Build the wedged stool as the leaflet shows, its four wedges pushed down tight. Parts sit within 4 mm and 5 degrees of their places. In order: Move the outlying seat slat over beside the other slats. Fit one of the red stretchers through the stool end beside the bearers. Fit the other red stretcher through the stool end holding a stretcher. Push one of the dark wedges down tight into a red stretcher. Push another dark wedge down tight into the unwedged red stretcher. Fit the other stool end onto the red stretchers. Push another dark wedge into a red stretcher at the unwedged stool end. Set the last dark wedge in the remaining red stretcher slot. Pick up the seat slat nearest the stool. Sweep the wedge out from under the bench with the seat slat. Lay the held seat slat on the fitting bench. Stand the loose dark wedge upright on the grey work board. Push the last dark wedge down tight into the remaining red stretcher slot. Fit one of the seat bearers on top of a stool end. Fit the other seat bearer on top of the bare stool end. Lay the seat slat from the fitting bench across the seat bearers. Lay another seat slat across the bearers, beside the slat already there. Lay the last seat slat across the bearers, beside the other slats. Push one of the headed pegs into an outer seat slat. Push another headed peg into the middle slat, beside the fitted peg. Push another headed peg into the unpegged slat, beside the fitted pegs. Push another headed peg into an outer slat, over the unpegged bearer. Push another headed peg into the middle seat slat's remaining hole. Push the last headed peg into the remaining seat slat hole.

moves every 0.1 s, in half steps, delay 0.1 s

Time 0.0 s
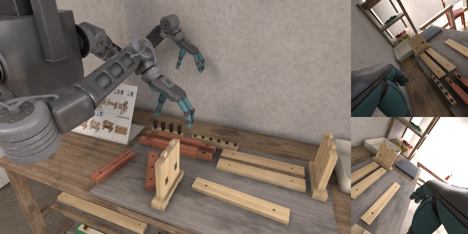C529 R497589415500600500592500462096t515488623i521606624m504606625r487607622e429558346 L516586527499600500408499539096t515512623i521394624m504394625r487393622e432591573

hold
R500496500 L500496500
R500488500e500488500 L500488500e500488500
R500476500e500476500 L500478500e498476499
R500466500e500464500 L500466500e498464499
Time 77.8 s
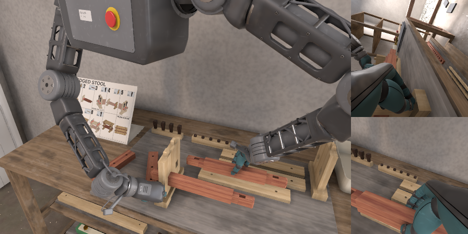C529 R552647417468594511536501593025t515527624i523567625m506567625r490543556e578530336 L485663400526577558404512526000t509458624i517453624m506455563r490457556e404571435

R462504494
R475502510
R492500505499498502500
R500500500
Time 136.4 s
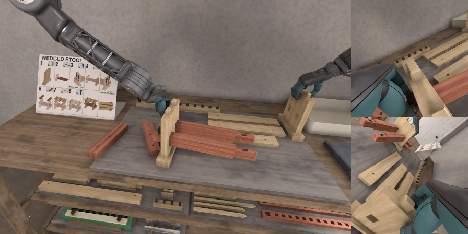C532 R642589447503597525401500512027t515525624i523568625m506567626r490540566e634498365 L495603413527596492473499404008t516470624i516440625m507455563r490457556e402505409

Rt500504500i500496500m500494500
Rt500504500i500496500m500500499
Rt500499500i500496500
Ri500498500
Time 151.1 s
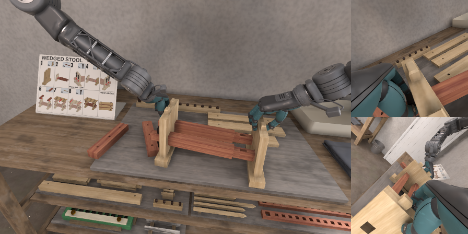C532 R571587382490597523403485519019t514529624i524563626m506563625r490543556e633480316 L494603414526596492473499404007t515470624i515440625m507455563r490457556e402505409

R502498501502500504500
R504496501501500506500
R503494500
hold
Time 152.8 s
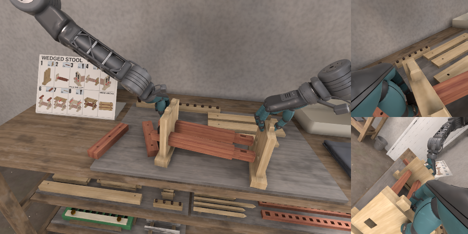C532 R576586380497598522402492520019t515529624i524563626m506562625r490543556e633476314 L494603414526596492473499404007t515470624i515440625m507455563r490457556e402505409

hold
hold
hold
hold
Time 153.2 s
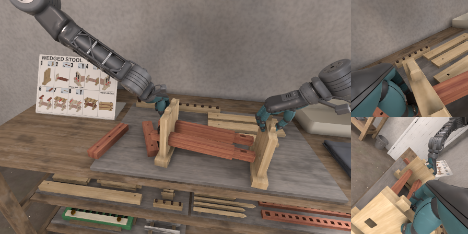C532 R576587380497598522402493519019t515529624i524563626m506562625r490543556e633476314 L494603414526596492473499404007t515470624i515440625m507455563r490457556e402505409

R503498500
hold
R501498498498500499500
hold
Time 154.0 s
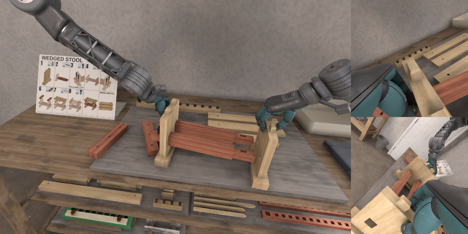C532 R576587380496598521402492520019t515529624i524563626m506562625r490543556e633477314 L495603414526596492473499404007t515470624i515440625m507455563r490457556e402505409

R490504500
R494502498
R494502498499500502500
R494502498
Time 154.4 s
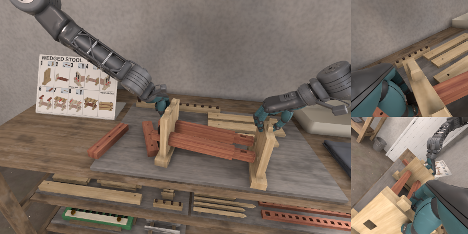C532 R575587380495598521403490520019t514529624i524563626m506562625r490543556e633478314 L495603414526596492473499404007t515470624i515440625m507455563r490457556e402505409

R492502501
R492504501
R492504501
R494504501
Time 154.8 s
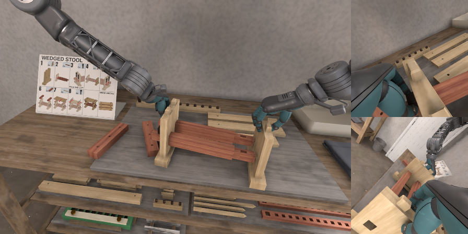C532 R573587381494598520403490521019t514529624i524563626m506562625r490543556e633479315 L495603413526596492473499404007t515470624i515440625m507455563r490457556e402505409

R494504501500500503500t503520493
R494504501502500504500
R493504503502500504500
hold
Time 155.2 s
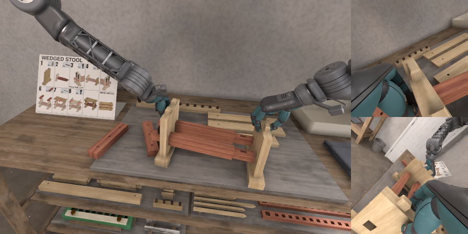C532 R572587381493598521403488520019t514528624i524563626m506562625r490543556e633479315 L494603414526596492473499404007t515470624i515440625m507455563r490457556e402505409

R493502503500500503500
R493502503501500506500
R494502501
R494500501
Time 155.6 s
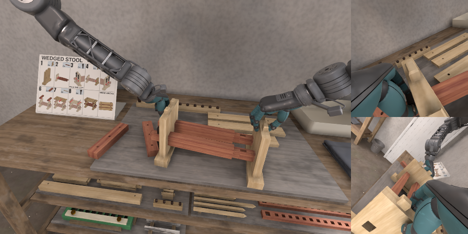C532 R572587381491597521403486521019t514528624i524562626m506562625r490543556e633480315 L494603414526596492473499404007t515470624i515439625m507455563r490457556e402505409

R494498501500500503500
R497498500502500504500
R497496500
R497496500500500503500
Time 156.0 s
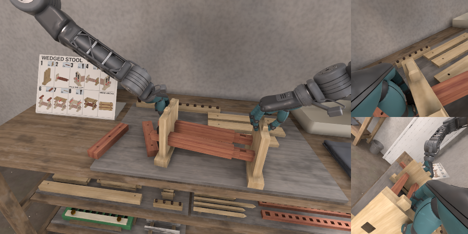C532 R571587381490597522403485520019t514528624i524562626m506562625r490543556e633480315 L494603414526596492473499404007t515470624i515439625m507455563r490457556e402505409

Rt504520494i498493497
hold
hold
R497498500500500503500
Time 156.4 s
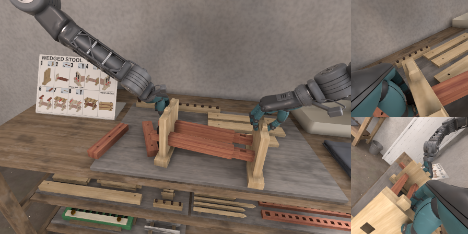C532 R571587381489597522403485521019t515528624i523563625m506562625r490543556e633480315 L494603414526596492473499404007t515470624i515439625m507455563r490457556e402505409

R497498500502500504500
R497500500502500504500
R497500500
R494500501502500504500
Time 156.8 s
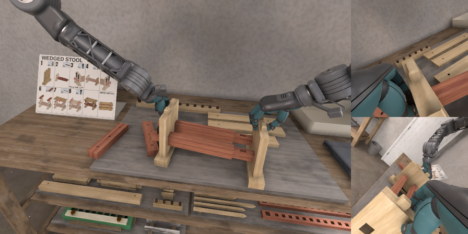C532 R571587381487597522404483520019t515528624i523563625m506563625r490543556e632480315 L494603414526596492473499404007t515470624i515439625m507455563r490457556e402505409

R494500501501500506500
R497498500 Lt505469487
R500498500501500506500
R501496498
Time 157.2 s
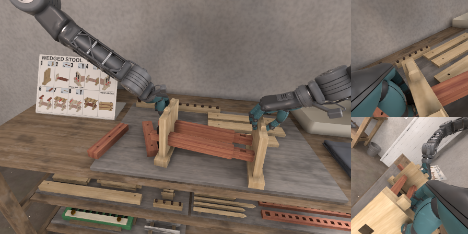C532 R570587381485596523404480520019t515528624i523563625m506563625r490543556e632480315 L494603414526596492473499404007t515470624i515439625m507455563r490457556e402505409

R501494498
R500494500500500503500
R500496500
hold
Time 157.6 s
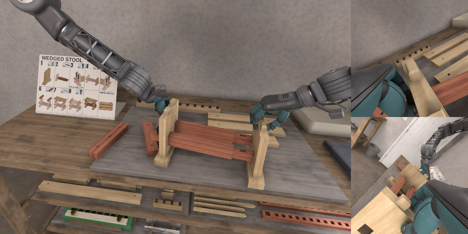C532 R571586381484596523404479520020t515528624i523563625m506563625r490543556e632480314 L494603414526596492473500404007t515470624i515439625m507455563r490457556e402505409

hold
R504496498500500497500
R508496496499500494500
R511496495499502494500
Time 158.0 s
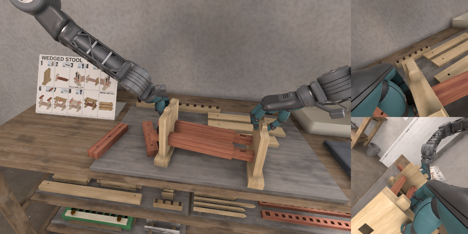C532 R571586381486596523404481520019t516528624i523563625m506562625r490543556e632479314 L494603414526596492473500404007t515470624i515439625m507455563r490457556e402505409

R514496495499502494500
R514496495497500493500t501521494i500494498
R512498497497500493500
R512498497497502493500
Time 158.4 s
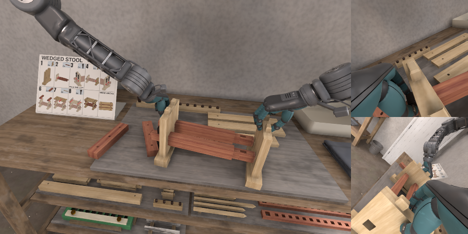C532 R574586380490597521403486521019t517528624i523563625m506562625r490543556e633477314 L494603414526596492473500404007t515470624i515440625m507455563r490457556e402505409

R512496494497502493500
R508496496
Rt499520494i499493498
L500506497
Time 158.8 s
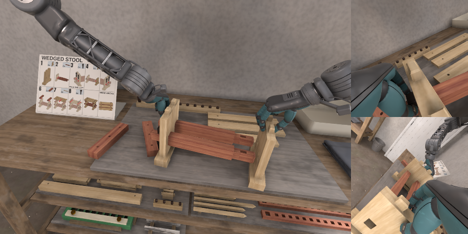C532 R576586379494598520403489522019t517528624i523563625m506562625r490543556e633476313 L495603414526596492473500404007t515470624i515440625m507455563r490457556e402505409

hold
hold
hold
R498498499500498500500
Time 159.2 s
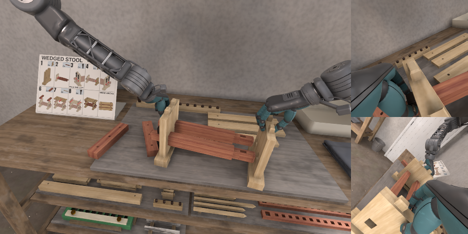C532 R576586379494598520403489522019t516528624i523563625m506562625r490543556e633476313 L494603414526596492473500404007t515470624i515439625m507455563r490457556e402505409

R497500500498496499500t498520493
R496500502498496499500
R495500504498496499500
R494500501
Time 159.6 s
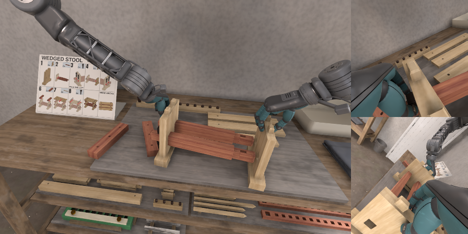C532 R575586380494598519402490519019t515528624i523563625m506562625r490543556e633477314 L494603414526596492473500404007t515470624i515439625m507455563r490457556e402505409

R494500501498496499500
R497498500
R497498500
R497500500
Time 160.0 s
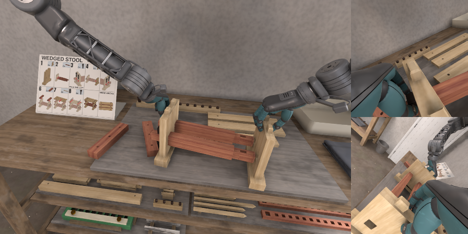C532 R574586380494598518402491517019t515528624i523563625m506562625r490543556e633478314 L494603414526596492473500404007t515470624i515439625m507455563r490457556e402505409

R494500501
R493502503
R492502501
R494502501502500501500
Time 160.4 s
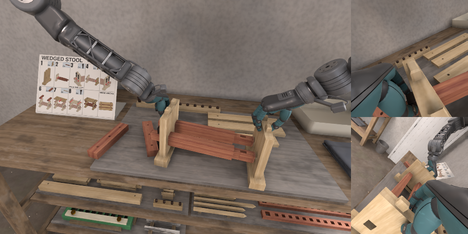C532 R573586380494598518402491517019t515528624i523563625m506562625r490543556e633479315 L494603414526596492473500404007t515470624i515439625m507455563r490457556e402505409

R494502501500500503500
R494502501500500503500
R494502501502500504500
R494502501502500504500
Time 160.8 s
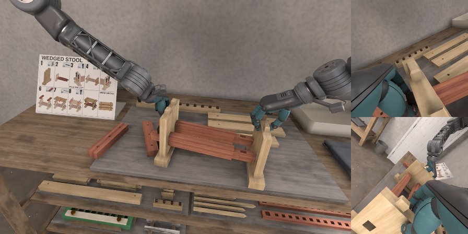C532 R572586381492598519402489518019t515528624i523563625m506562625r490543556e633479315 L494603414526596492473500404007t515470624i515439625m507455563r490457556e402505409

R493502503
R492500501499500504500
R494500501501500506500
hold
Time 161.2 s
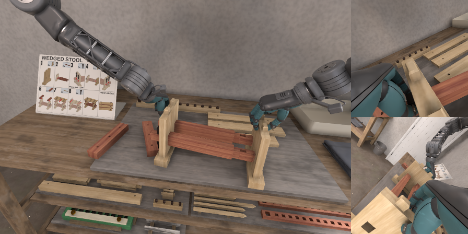C532 R571586381490598520403486518019t514529624i523563625m506562625r490543556e633480315 L494603414526596492473500404007t515470624i515439625m507455563r490457556e402505409

R498498499
R498498499500500503500
R497498500
hold
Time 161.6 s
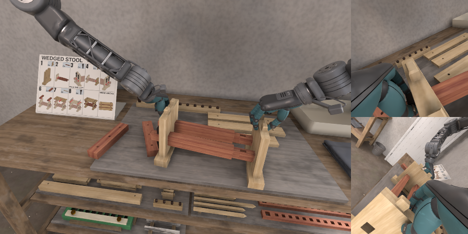C532 R571586381489597520403485518019t514529624i523563625m506562625r490543556e633480315 L494603414526596492473500404007t515470624i515439625m507455563r490457556e402505409

R497498500500498503500t500519494i500494498m499487493
hold
hold
hold
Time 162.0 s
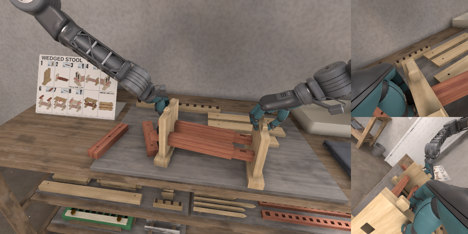C532 R571586381488597520403485517019t514528624i524563625m505562625r490543556e633480315 L494603414526596492473500404007t515470624i515439625m507455563r490457556e402505409

R496498502502500504500
hold
R496498502502500504500
R496498502502500504500
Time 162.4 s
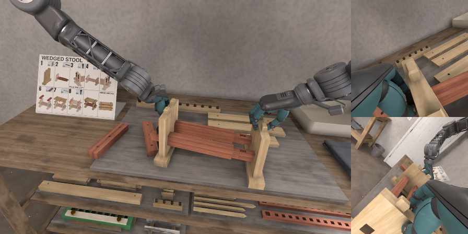C532 R570586381486597521403483517019t513528624i524563625m505562625r490543556e632480315 L494603414526596492473500404007t515470624i515439625m507455563r490457556e402505409

R496498502502500504500
R498498503502500504500
R499496502501500506500
R502494501
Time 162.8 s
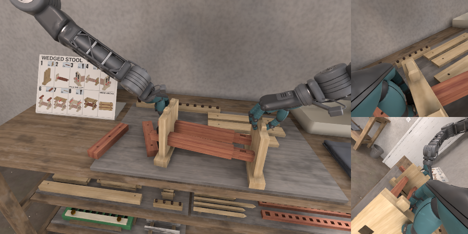C532 R570586381484596521403481517019t513528624i524563625m505563625r490543556e632480315 L494603414526596492473500404007t515470624i515439625m507455563r490457556e402505409

R504494501502500504500
Rt502520494
hold
hold
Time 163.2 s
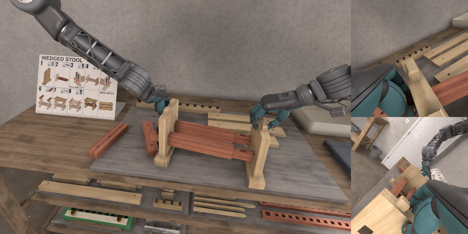C532 R570586381483596522404479517020t513528624i524563625m505563625r490543556e632480315 L494603414526596492473500404007t515470624i515439625m507455563r490457556e402505409

R504494498500500497500
R510494497499500494500
R514494495497500493500
R514494495497502493500
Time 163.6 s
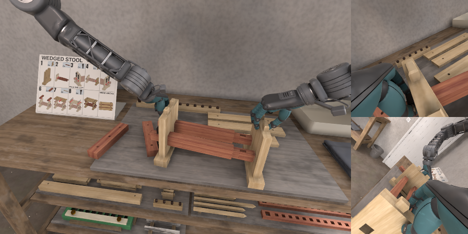C532 R572585381487597521403483517019t513528624i524563625m505562625r490543556e633479314 L494603414526596492473500404007t515470624i515439625m507455563r490457556e402505409

R512494497497502493500
R512494497497500493500
R515494496497500493500
R515494493497500493500
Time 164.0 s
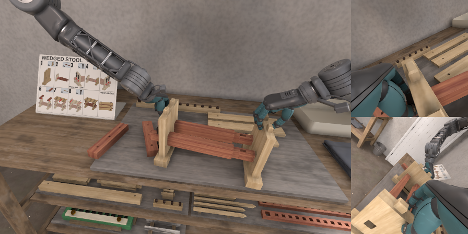C532 R574585380491598519402488518019t514529624i524563625m505562624r490543556e633477314 L494603414526596492473500404007t515470624i515439625m507455563r490457556e402505409

R511496495 Lt506469487i506529487
hold
hold
hold
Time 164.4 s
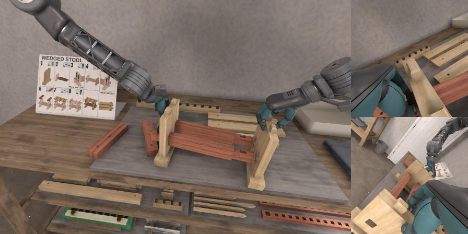C532 R576585379493598518402490518019t514528624i524563625m505562624r490543556e633476313 L494603413526596492473500404007t516470624i515439626m507455563r490457556e402505409

hold
L501508498
L498510499
L497510500
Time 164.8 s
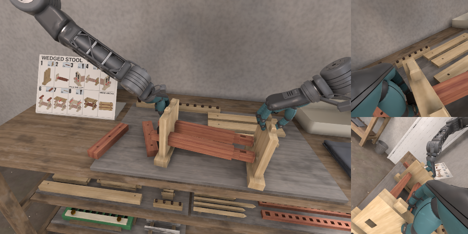C532 R576585379493598518402490518019t514528624i524563625m505562624r490543556e633476313 L494603414526596492473500404007t516469624i515439625m507455563r490457556e402505409

L498510499
Rt502520494 L498510499
hold
hold
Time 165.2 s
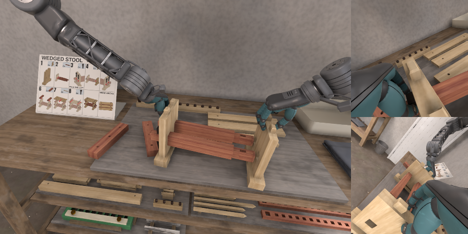C532 R576585379493598518402490518019t515529624i524563625m505562624r490543556e633476313 L494604414527596492473500404007t516470624i515439625m507455563r490457556e402505410

L497510500
hold
L494510501
L493510500
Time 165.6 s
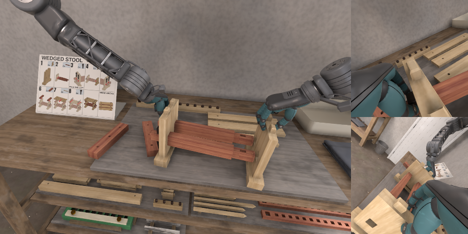C532 R576585379493598518402490518019t515529624i524563625m505562624r490543556e633476313 L494604414527596492473499404007t517470624i515439625m507455563r490457556e402505410

hold
L494508501
Lt502470487i506529486
Ri498493498
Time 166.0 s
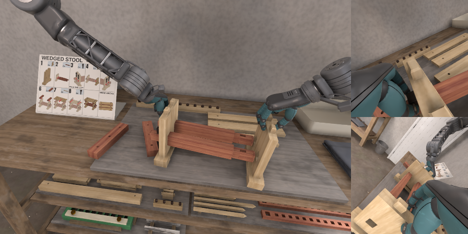C532 R576585379493598518402490518019t515529624i524563625m505562624r490543556e633476313 L493604414527596492473499404007t518469624i515439626m507455563r490457556e402505410

hold
L492508501
L489508502
L488508503
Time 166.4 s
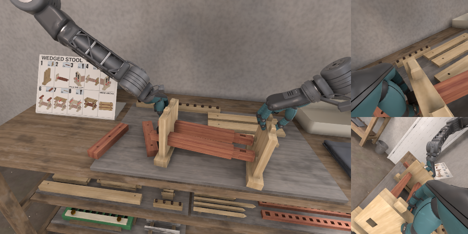C532 R576585379493598518402490518019t515529624i523563625m505562624r490543556e633476313 L493604414527596492473499404007t518470624i515439625m507455563r490457556e402504410

L486508502
L488508503
hold
Lt500470487i506529486
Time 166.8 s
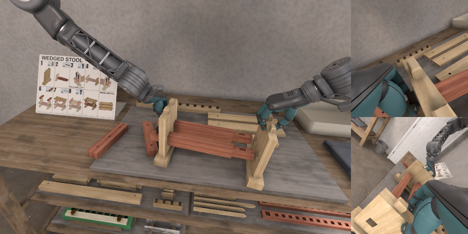C532 R576585379493598518402490518019t515529624i523563625m505562624r490543556e633476313 L492604414527596492473499404007t518470624i515439625m507455563r490457556e401504411

L492508501
hold
Rt500519494 L492510501
L492512501
L492516501
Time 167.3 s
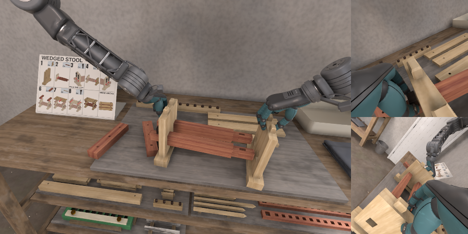C532 R576585379493598518402490518019t515529624i523563625m505562624r490543556e633476313 L493604414527596492473499404007t518470624i515440625m507455563r490457556e401504411

L492518501t499470488i506529486
L489516502t501469488i506529486
hold
L486516502
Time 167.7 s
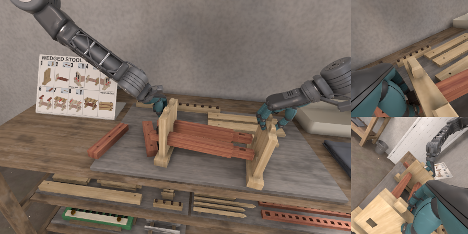C532 R576585379493598518402490518019t515529624i523563625m505562624r490543556e633476313 L492604414528596492473500404008t519470624i516440625m507455563r490457556e401504411

hold
L487514501
hold
L490514500
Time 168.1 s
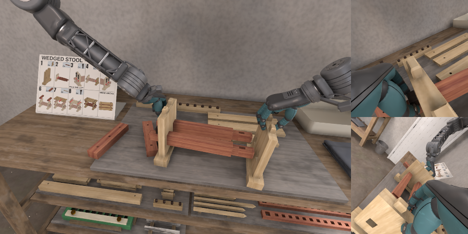C532 R576585379493598518402490518019t515529624i523563625m505562624r490543556e633476313 L492604414528596492473500404008t519471624i516440625m507455563r490457556e401504411

hold
hold
R497492500t499519494
R496490502501500498500
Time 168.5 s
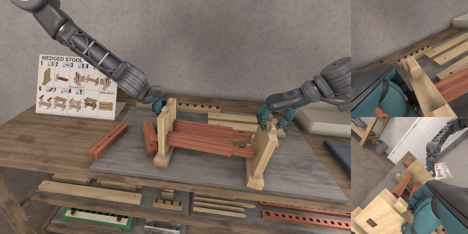C532 R576585379493598518402490518019t515529624i523563625m505562624r490543556e633476313 L491604414528596492473500404008t519471624i516440625m507455563r490457556e401504411

R495490506
R491494509501498496500
R490496510
R491496509501498496500
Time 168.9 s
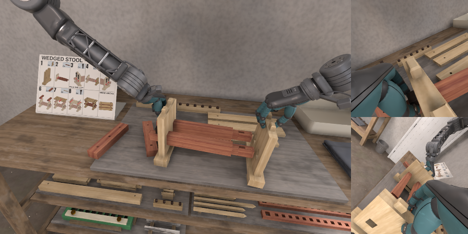C532 R575584381495598519402492517019t514529624i523563625m505562624r490543556e633476314 L492604414528596492473500404008t519471624i516440625m507455563r490457556e401504411

R495496506
hold
hold
hold
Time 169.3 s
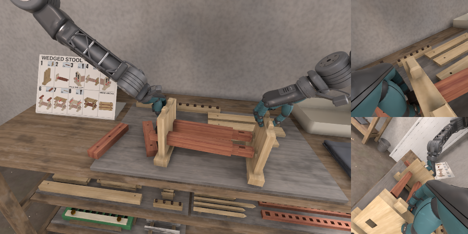C532 R575583382497598519402494516019t514529624i523563625m505562624r490543556e633477314 L491604414527596492473500404008t519471624i516440625m507455563r490457556e401504411

Rm501488495
hold
R496498499
hold
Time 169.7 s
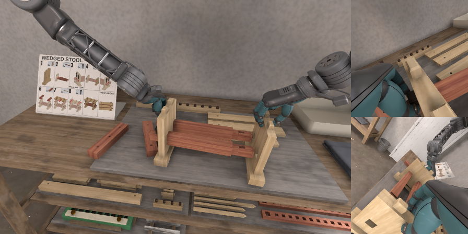C532 R575583382497598519402493516019t514529624i523563625m507562625r490543556e633477314 L491604414527596492473500404008t519471624i516440625m507455563r490457556e401504411

hold
hold
R498498499
hold
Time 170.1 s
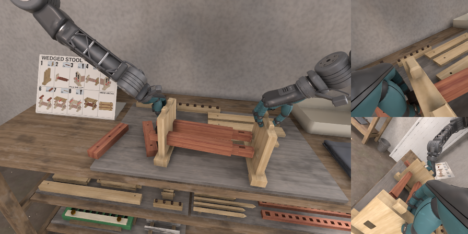C532 R574583382497598519402493516019t514529624i523563625m507562625r490543556e633477314 L491604414527596492473500404008t519471624i516440625m507455563r490457556e401504411

hold
R497496500500502500500
R497496500500504500500
R497496500500504500500
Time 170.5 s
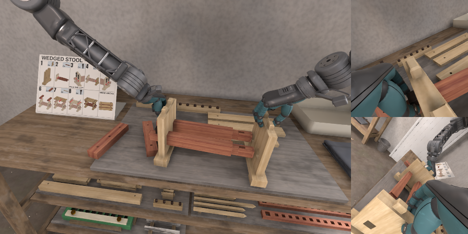C532 R574583382497598519402493517019t514529624i523563625m507562625r490543556e633477314 L491604414527596492473500404008t519471624i516440625m507455563r490457556e401504411

R497498500500504500500t501520494i500495499
R494498501500504500500
R494496501500504500500
R497496500503504500500
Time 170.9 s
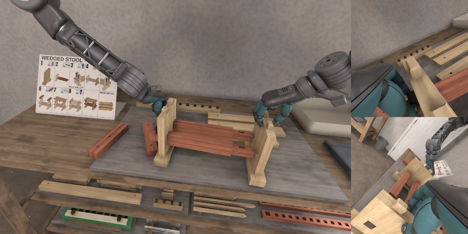C532 R574583382497598519402494520019t514529624i523563625m508562625r490543556e633477314 L491604414527596492473500404008t519471624i516440625m507455563r490457556e401504411

R497496500503504500500
R496498499500504500500
hold
hold
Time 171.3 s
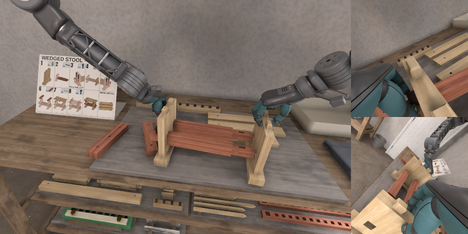C532 R573583382498598520403494523019t514529624i524563625m508563625r490543556e633476313 L491604414527596492473500404008t519471624i516440625m507455563r490457556e401504411

R496498502
R493498503
R492498501t502519494i499494498m498487493
R492498501
